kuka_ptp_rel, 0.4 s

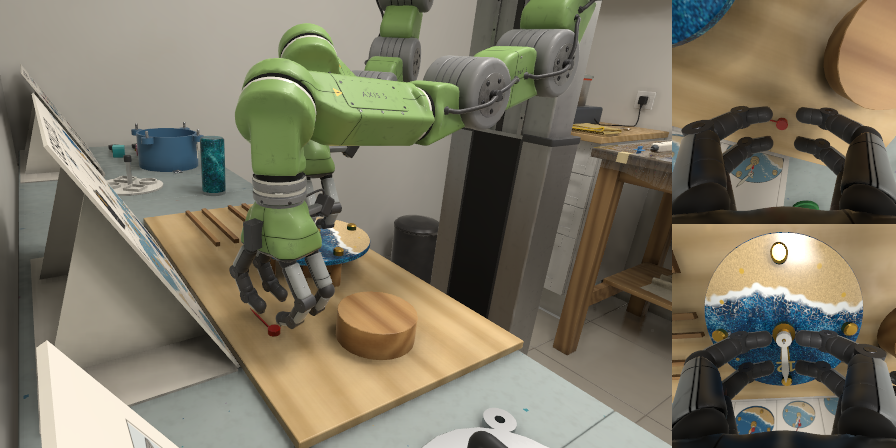R joints -33 15 39 55 126 140 72, 500 81 83, -1 0 -100, 5 100 0, 23, tips 19 -19 130, 18 19 131, -18 19 131, -18 -19 131. L joints 3 25 38 31 41 -119 -37, 616 226 38, -4 -1 -100, -28 96 0, 22, tips 19 19 131, 18 -19 131, -18 -19 131, -18 20 131. Torso joints 717. Base. Camera 851 661 340, -54 -76 -35, -83 56 6

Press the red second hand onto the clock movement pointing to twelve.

R: GRIP(23.0)
L: PTP_REL {A1 -1.31, A2 2.41, A3 -4.12, A4 2.21, A5 -0.94, A6 -1.70, A7 -28.79}
L: GRIP(22.6)
